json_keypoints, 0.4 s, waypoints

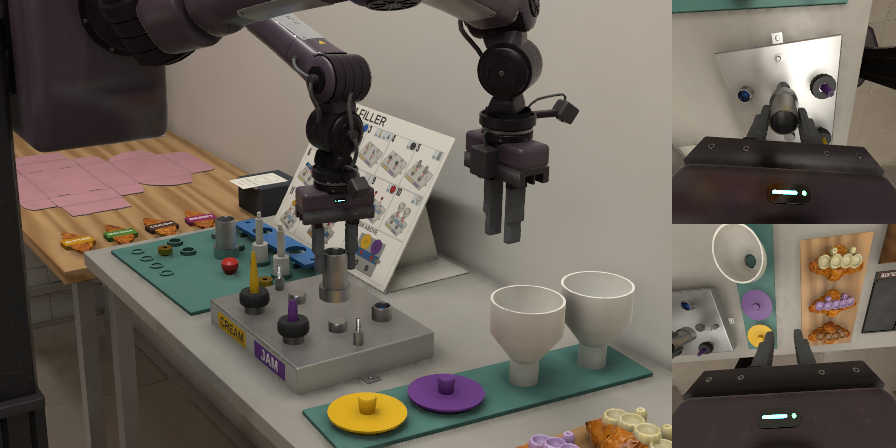R 475 -362 1144, 0 0 -100, 1 -100 0, 28. L 411 -42 1005, 0 0 -100, -98 20 0, 38. Base. Camera -366 -1400 1613, 47 82 -33, 87 -50 -1
{"right": {"points": [474.4, -362.6, 1264.3, 474.6, -338.5, 1144.4, 475.0, -386.1, 1144.3]}, "left": {"points": [411.9, -42.8, 1124.6, 383.0, -36.5, 1004.8, 439.8, -48.2, 1004.5]}, "base": [0.0, 0.0, 0.000]}

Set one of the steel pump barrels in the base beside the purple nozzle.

{"right": {"points": [474.9, -361.4, 1264.7, 474.8, -337.6, 1144.6, 474.8, -385.2, 1144.7]}, "left": {"points": [412.4, -50.2, 1104.3, 388.9, -45.1, 984.3, 435.9, -54.8, 984.3]}, "base": [-0.1, 0.4, 0.000]}
